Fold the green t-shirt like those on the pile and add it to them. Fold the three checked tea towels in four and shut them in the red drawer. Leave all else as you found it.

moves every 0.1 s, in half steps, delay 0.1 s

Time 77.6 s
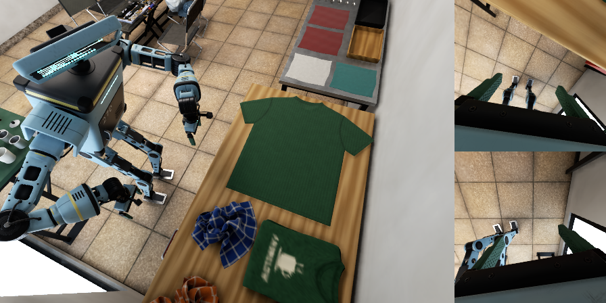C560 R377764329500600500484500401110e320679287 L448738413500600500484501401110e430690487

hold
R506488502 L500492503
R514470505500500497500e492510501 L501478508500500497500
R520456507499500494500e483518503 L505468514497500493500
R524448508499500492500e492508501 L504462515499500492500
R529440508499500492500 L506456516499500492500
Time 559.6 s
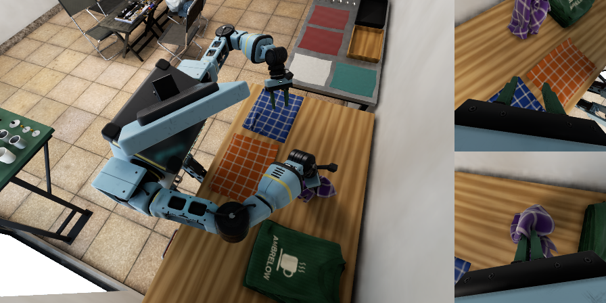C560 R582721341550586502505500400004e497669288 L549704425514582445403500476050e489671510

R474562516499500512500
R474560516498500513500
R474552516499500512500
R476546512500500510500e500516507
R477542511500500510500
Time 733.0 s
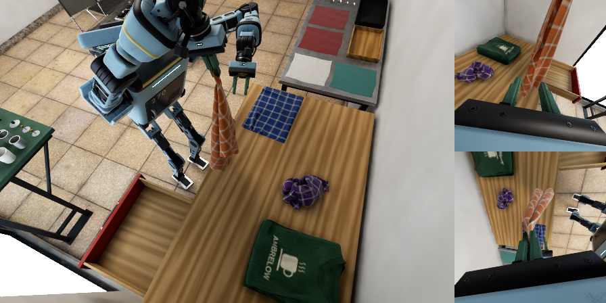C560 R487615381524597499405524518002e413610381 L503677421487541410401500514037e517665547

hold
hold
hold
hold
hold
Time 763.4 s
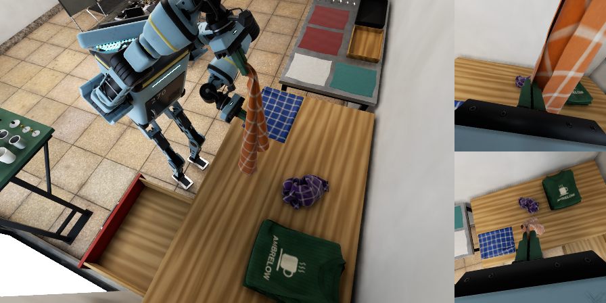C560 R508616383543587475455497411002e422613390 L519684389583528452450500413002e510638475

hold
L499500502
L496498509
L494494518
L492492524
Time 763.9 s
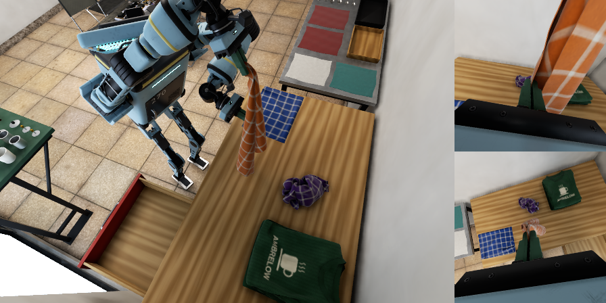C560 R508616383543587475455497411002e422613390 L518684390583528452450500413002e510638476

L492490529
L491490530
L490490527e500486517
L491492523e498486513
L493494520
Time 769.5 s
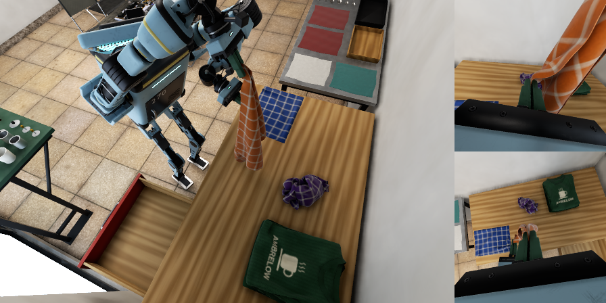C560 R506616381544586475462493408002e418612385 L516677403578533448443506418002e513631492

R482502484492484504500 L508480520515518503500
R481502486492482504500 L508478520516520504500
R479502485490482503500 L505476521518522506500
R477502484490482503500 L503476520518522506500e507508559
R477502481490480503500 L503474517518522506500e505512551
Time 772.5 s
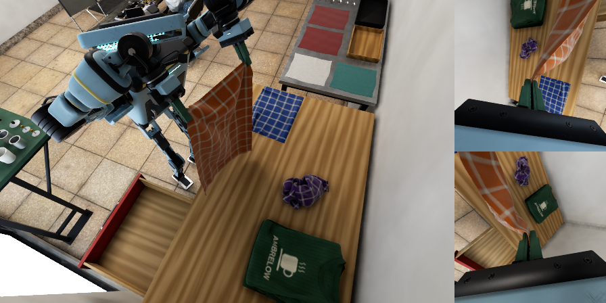C560 R466629350545583467562444445002e378620346 L511632410542584465430555545002e505618497

R494504495 L495492494
R498500499499498502500 L498498499501502498500
hold
R502500501
L500500500
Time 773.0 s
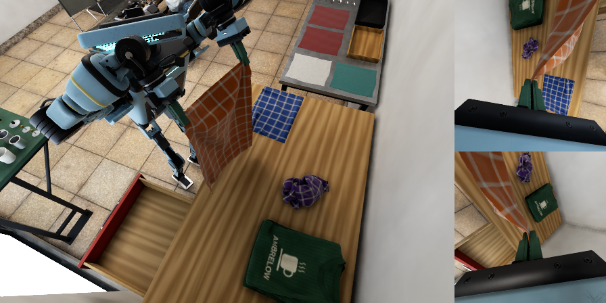C560 R464630348544583466566445449002e377621345 L510630408544583466434556551002e503616494

hold
hold
hold
L502498501
hold
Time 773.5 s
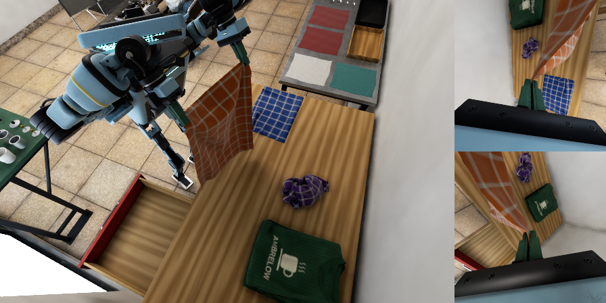C560 R464630348544583466566445449002e377621345 L510630408544583466434556551002e503616494

hold
hold
hold
hold
hold
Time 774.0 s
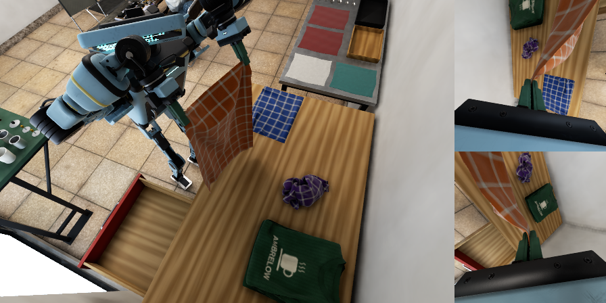C560 R464630348544583466566445449002e377621345 L510629408544583466434556551002e503616494

B498497504
B495491514
L496500499 B491483526
B487476537
B484471544
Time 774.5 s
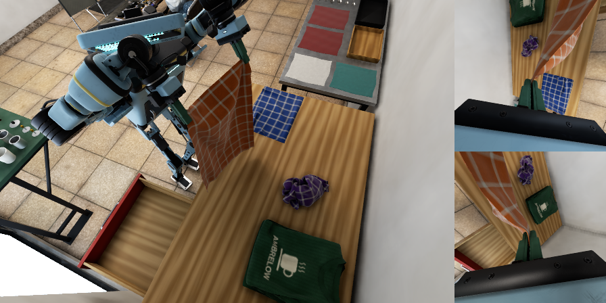C560 R466630350545583468568445452002e378621343 L509630411545583468432556548002e498616497

B482469547
B483469548
B484471545
B487475538
B490481529
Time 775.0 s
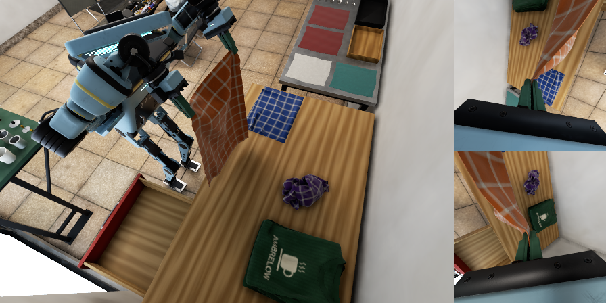C560 R468629356550583476575445465002e384621334 L500629424551583476425556535002e474616507

B494489518
hold
hold
hold
hold
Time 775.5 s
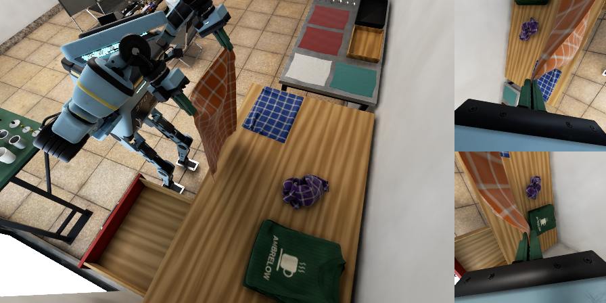C560 R469630358551583479577445469002e386621331 L497630428552583479423556531002e466616509

hold
hold
R500500500
hold
hold
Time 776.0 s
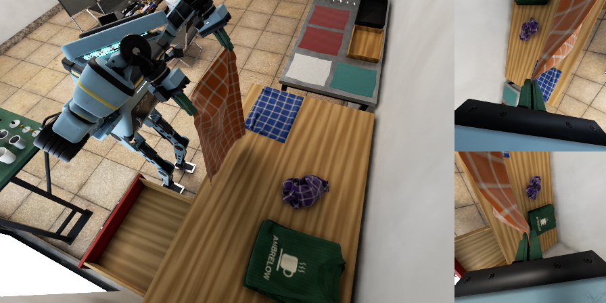C560 R469630358551583479577445469002e386621331 L497630428552583479423556531002e466616509

hold
R490500500 L489500502
R479498502 L478498506
R470498503502500501500 L473498507500500503500
R468498504 L470498508
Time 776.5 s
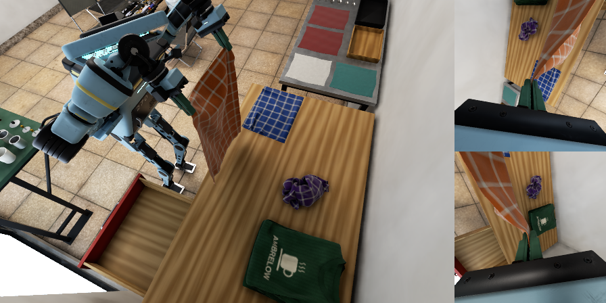C560 R467630358551583479577445469002e385621330 L495630428552583479423556531002e466616510

R466498503500498503500 L469500509
R465500504 L467500511502498501500
R464500506500500503500 L466500513502498504500
R462500505500500503500 L463500513
R460502508502500504500e476498492 L461504516502500504500e491492513
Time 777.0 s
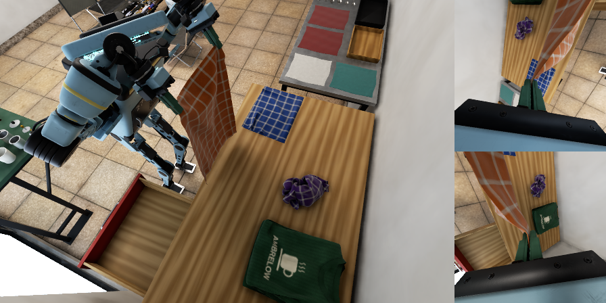C560 R458629359550584480578446469002e380622327 L486629431550584480422554531002e465614511

R456508510503500507500e475498494 L457508518503500507500e491492513
R453514513503500510500 L456514520503500510500e496496512
R455522514505500511500 L459522520505500511500e501502513
R463526513505500511500 L468528517506500512500
R474532508505500514500 L476532512505500514500
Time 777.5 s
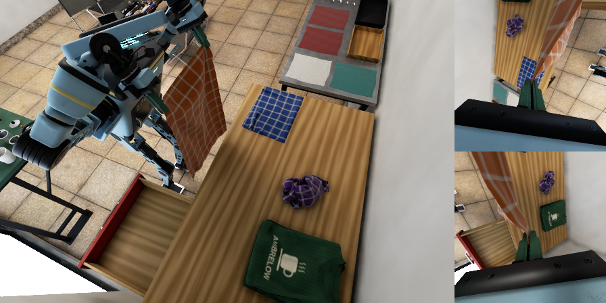C560 R445632362545588482581452467002e373623325 L474632436545588483418548532002e464613515

R481538506506498516500 L481538509504500515500
R484546506506500516500 L485546507506500516500
R485552504506500516500 L486550505507500515500
R486554505507500515500 L489554505507500515500e516518502
R490552503507500515500 L492554504506500516500e515518503
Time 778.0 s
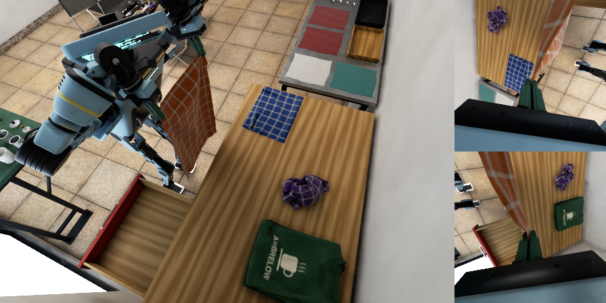C560 R440644364532594487587465466002e373627322 L469644438533594487413535534002e467618516

R493552503507500515500 L493552503506500516500
R496550502505500514500 L496548502505500511500
R497546500503500510500 L500546500504500508500
R497544500503500507500e499514492 L500546500504500508500
R500544500503500507500e496512492 L500542500501500508500
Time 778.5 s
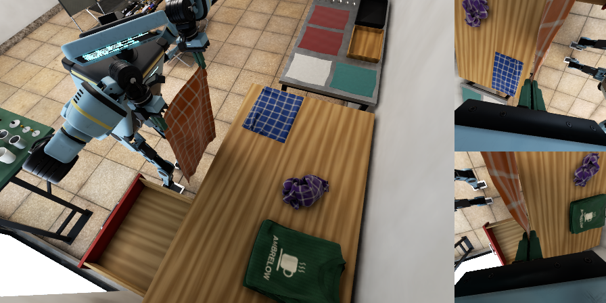C560 R438658365521597492591478464002e375632319 L467658439521597492410523536002e472624516

R500542500504500508500 L500540500501500508500
R502540501504500508500 L502540501503500507500
R501536498503500507500 L503538500503500507500
R502536497501500506500 L504536498503500507500
R504532498502500504500 L504532498504500505500e507512497
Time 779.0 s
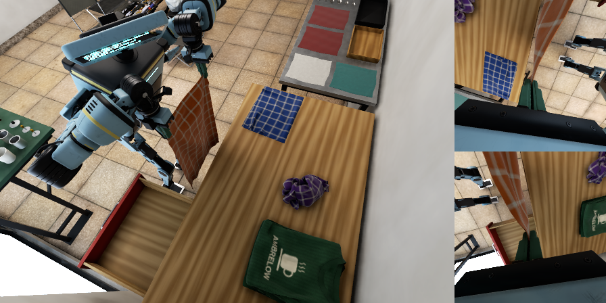C560 R438670365514599494592485464002e376636318 L468670439515599494408516536002e476630516

R503530500504500505500 L504530498502500504500e504508498
R503526500 L504526498502500504500
R504522498502500504500 L504522498501500506500
R503514500500500503500 L501512498
L500504500
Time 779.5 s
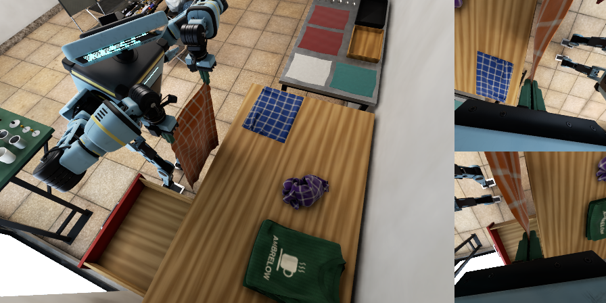C560 R439677364510599496592489463002e377640317 L469678439510599496408511537002e478633516

hold
hold
hold
hold
hold
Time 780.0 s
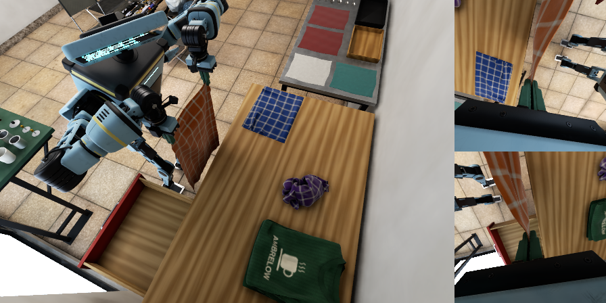C560 R439678364510599496592489463002e378640317 L469678439510599496408510537002e478634516

hold
hold
hold
hold
hold
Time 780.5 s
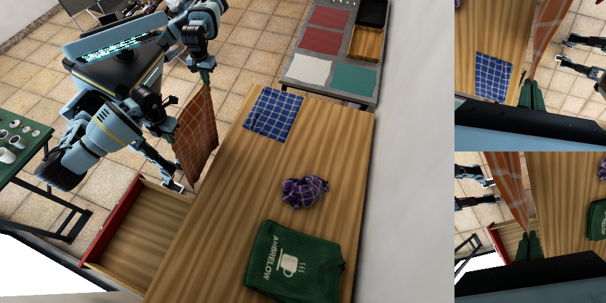C560 R439678364510599496592489463002e378640317 L469678439509599496408510537002e478634516

hold
hold
B504500500
B515500500
B530500501
B543500501
